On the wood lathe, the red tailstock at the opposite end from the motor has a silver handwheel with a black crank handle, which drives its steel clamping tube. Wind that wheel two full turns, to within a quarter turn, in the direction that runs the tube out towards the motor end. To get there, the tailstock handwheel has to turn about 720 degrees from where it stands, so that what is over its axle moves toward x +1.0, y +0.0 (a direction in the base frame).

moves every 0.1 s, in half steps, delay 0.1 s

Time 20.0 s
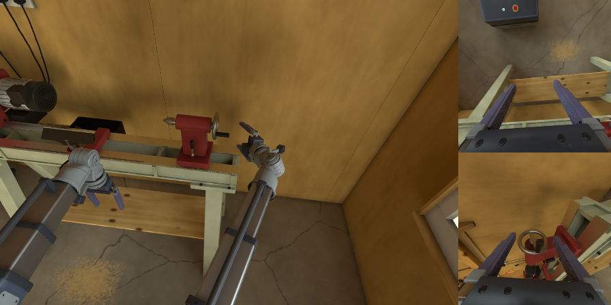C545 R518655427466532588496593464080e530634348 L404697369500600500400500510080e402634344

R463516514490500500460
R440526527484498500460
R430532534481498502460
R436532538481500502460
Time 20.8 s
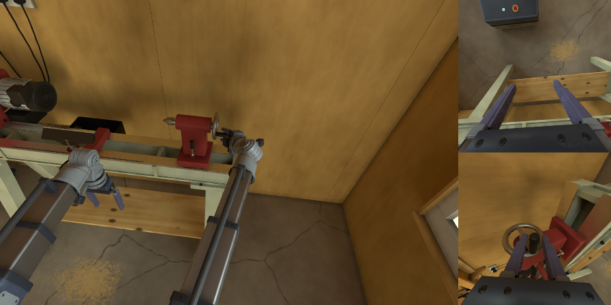C545 R501664437465547581495586449026e516634361 L404697369500600500400500510080e402634344

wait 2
R502498499500500500489
hold
R499498498
R499498498
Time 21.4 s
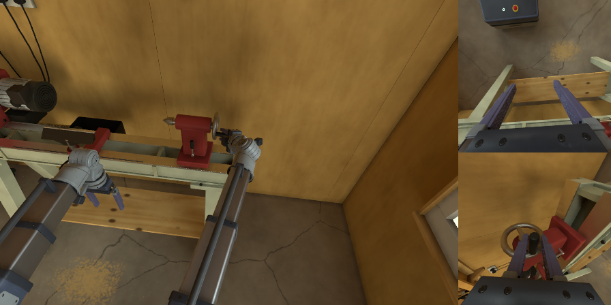C545 R501664437465547581495586449019e516634362 L404697369500600500400500510080e402634344

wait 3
R498500497500500500496
hold
hold
R498492497504500499500
R499482498509500498500
R500466503519500498500
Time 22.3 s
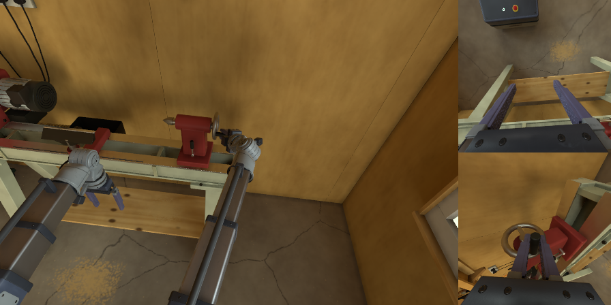C545 R501663437466545582495587450018e515634361 L404697369500600500400500510080e402634344

R500454510523500497500
R502450522526500497500
R504454530523500497500
R504462540519498498500
